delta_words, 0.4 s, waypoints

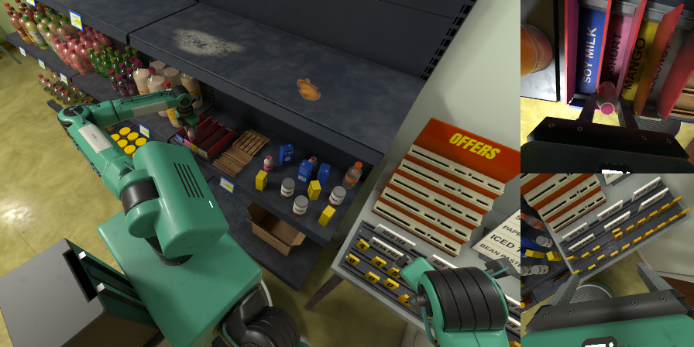R 339 544 109, 35 91 22, 54 0 -84, 110. L -316 851 863, 0 100 0, 81 0 -59, 37. Base. Camera 916, 1 81 59, 100 -2 0

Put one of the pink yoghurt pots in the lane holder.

R right 0 tipaway 0 L away 1 open 15 B500500500
